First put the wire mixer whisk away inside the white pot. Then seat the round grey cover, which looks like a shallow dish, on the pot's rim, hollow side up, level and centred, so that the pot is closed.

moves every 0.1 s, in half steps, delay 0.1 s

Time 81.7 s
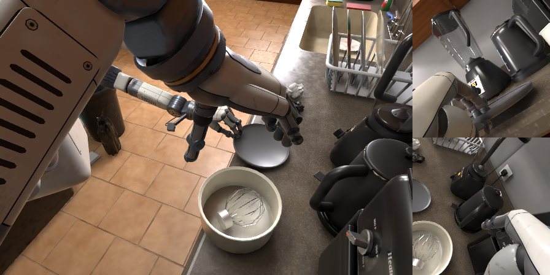C545 R508556309499600500592501538096t515488623i521606624m504606625r487607622l472604602e455538247 L521637397572562469443578525002t515460624i523443625m506442625r490459557l478459552e413608438

L497426494497500492500t502484494i498511496m500510496r500498499
L496418491499500494500t502483494
L493416473497500494500
L488428459497502494500m499510495
L487450452499516496500
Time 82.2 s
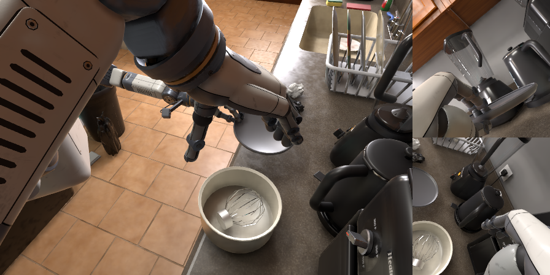C545 R508556309499600500592501538096t515488623i521606624m504606625r487607622l472604602e455538247 L519617392576557467448582522002t514460624i523444625m507442626r490457556l478458551e410608439

L487474452500528498500
L487490450500534498500
L483498442498536500500
L480502435500536500500t504483493
L479506431500534500500
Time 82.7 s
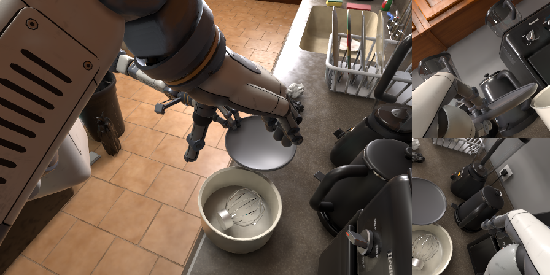C545 R508556309499600500592501538096t515488623i521606624m504606625r487607622l472604602e455538247 L515612377564556448457583535002t514460624i523444625m507442626r490457556l478458551e418597446

L480506426500534500500
L480506426500534500500
L480506426500534500500
L481504432500532500500
L486502448500526500500
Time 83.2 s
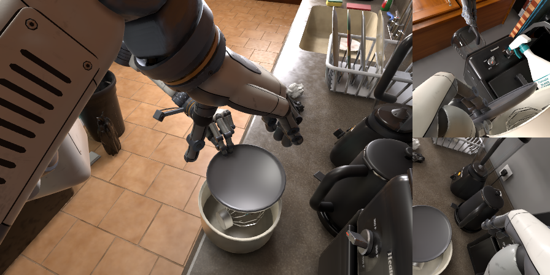C545 R508556309499600500592501538096t515488623i521606624m504606625r487607622l472604602e455538247 L509614356545556430470583547002t515460624i523444625m507442626r490457556l478458551e432589443

L491502465500516500500
L495502483500508500500
hold
L500500500i499509496m498511494
hold
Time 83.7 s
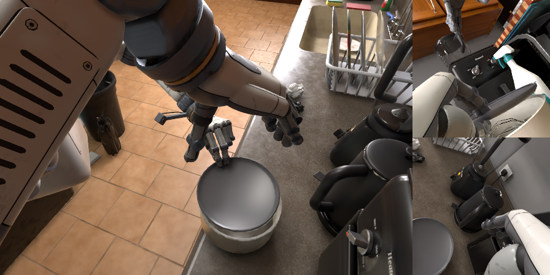C545 R508556309499600500592501538096t515488623i521606624m504606625r487607622l472604602e455538247 L507614350537556426475583551002t515460624i523444625m507442626r490457556l478458551e439587440

L500500500498500500500
L502502500499500504500
L506506501502500510500
L508508501503498514500
L506510501503498514500
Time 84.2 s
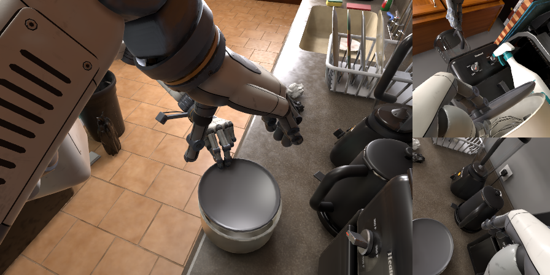C545 R508556309499600500592501538096t515488623i521606624m504606625r487607622l472604602e455538247 L507615350534559427471581551002t515460624i524444625m506442625r490457556l478458551e440586439

L504512501502500510500
L502512502501500506500
L502512500t504484494
L500512500
L500510500
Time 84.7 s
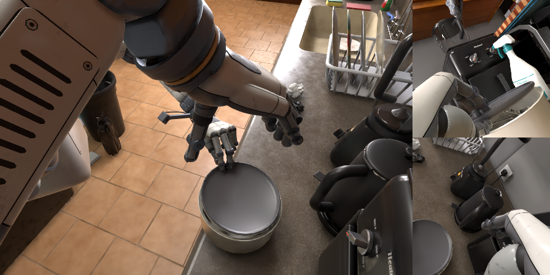C545 R508556309499600500592501538096t515488623i521606624m504606625r487607622l472604602e455538247 L508619350531562428465578552002t515460624i524444625m506442625r490457556l478458551e442585439

hold
hold
L500500502t503489496i498508497m500508496
L499492506t501496499i499503499m500503499
L499490508t500501500i500499500m500499500
L498492509t500502500i500497500m499497500
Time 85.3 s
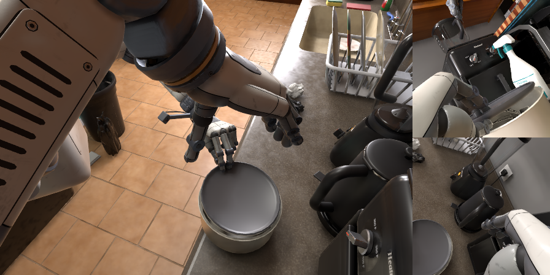C545 R508556309499600500592501538096t515488623i521606624m504606625r487607622l472604602e455538247 L508618350531562428465578552003t515460624i524443625m507442625r490457556l478458551e442584439

L498496509502496498500t500504500i500495500m499495500
L498500509504492497500t500519500i500483500m500484499r500500503l500502504
L495504507506492497500t501531499i500479500m500476499r500501504l500501503
L495506507505492495500t501528499i500483500m500483500r500502507l501502506
L498510502505492495500t500511500m500493500r500501504
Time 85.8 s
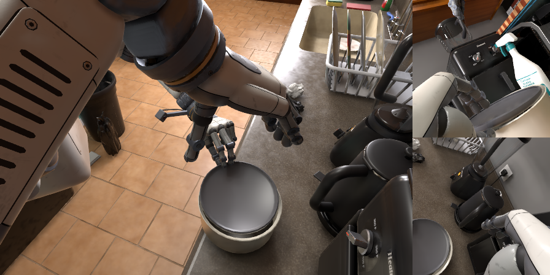C545 R508556309499600500592501538096t515488623i521606624m504606625r487607622l472604602e455538247 L508618353535563431464577552039t515479624i524426626m506424625r490458559l478460554e439585441

L500512498508492497500t499499501r499499503l500500503
L499514496508494497500m500501500r500500502l500500502
L502516498506494497500r500500502
L501518496
L501518496r500501501
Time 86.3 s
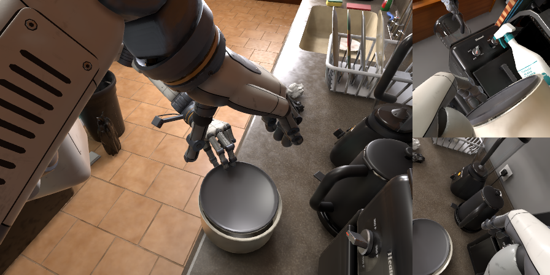C545 R508556309499600500592501538096t515488623i521606624m504606625r487607622l472604602e455538247 L508621353542566437463575554056t515489625i524418625m506417625r490459564l478461559e436589441

L503518495l500500501
L503516495500498500500r500501501
L503514495
L504512497
L502512498
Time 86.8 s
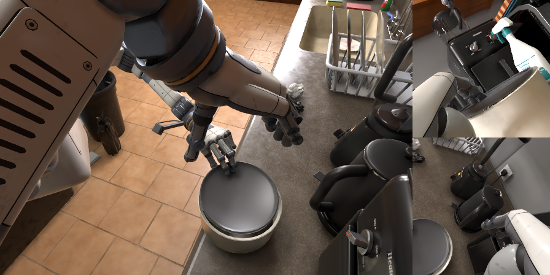C545 R508556309499600500592501538096t515488623i521606624m504606625r487607622l472604602e455538247 L508626352542566438463575554056t515489625i524418625m506418625r490460566l478461560e436593439

L500514498i499500500
L501512496500500500500m501502500
L503510495i499502500
Li500503500
Lm500503500
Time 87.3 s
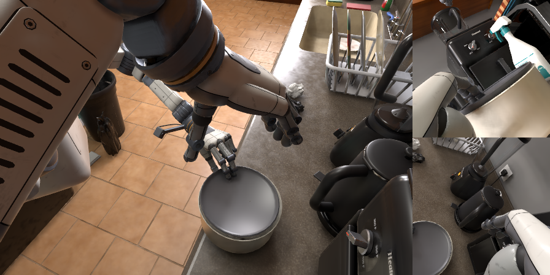C545 R508556309499600500592501538096t515488623i521606624m504606625r487607622l472604602e455538247 L509628350543565437463576554057t515489625i523416625m507416625r490460566l478461560e436594437

hold
hold
L498490502i500503500
L497474507m499503500
L496460511502500502500i500501500
L495452515505500503500i500499500m500499500
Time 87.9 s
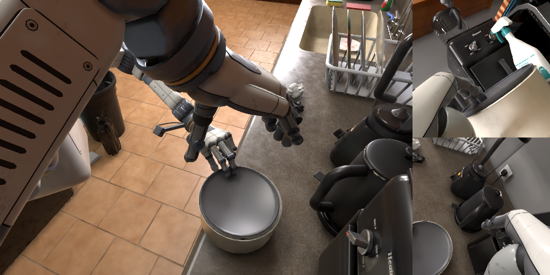C545 R508556309499600500592501538096t515488623i521606624m504606625r487607622l472604602e455538247 L509625351543566438463576554054t515489625i524419625m507419625r490460566l478461560e436593439

L492444522511500506500
L489438528518502511500i500499500
L487436531521502514500
L488438533519500515500
L491454526514500512500
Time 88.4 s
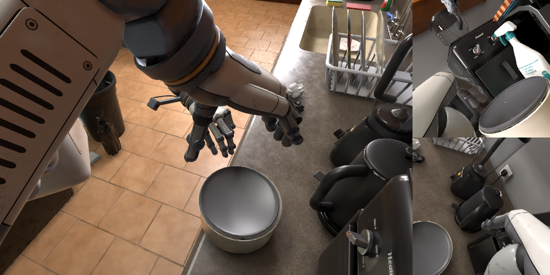C545 R508556309499600500592501538096t515488623i521606624m504606625r487607622l472604602e455538247 L506610358537576446458566563055t515489625i524418625m507418625r490460566l478461560e437571447

L493468520512500508500
L498484509507500505500
hold
hold
hold
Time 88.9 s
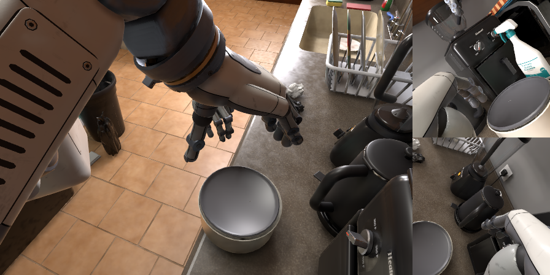C545 R508556309499600500592501538096t515488623i521606624m504606625r487607622l472604602e455538247 L504603362532582453454557568055t515489625i524418625m507418625r490460566l478461560e438554448

hold
hold
hold
hold
hold
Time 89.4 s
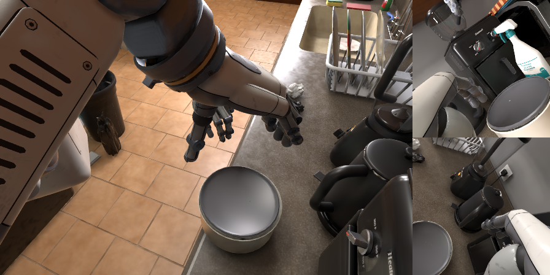C545 R508556309499600500592501538096t515488623i521606624m504606625r487607622l472604602e455538247 L504603362532582453454557568055t515489625i524418625m507418625r490460566l478461560e438554448

hold
hold
hold
hold
hold
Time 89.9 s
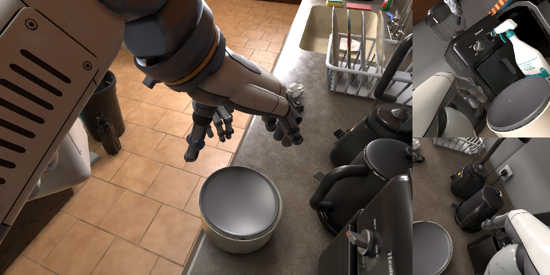C545 R508556309499600500592501538096t515488623i521606624m504606625r487607622l472604602e455538247 L504603362532582453454557568055t515489625i524418625m507418625r490460566l478461560e438554448

done
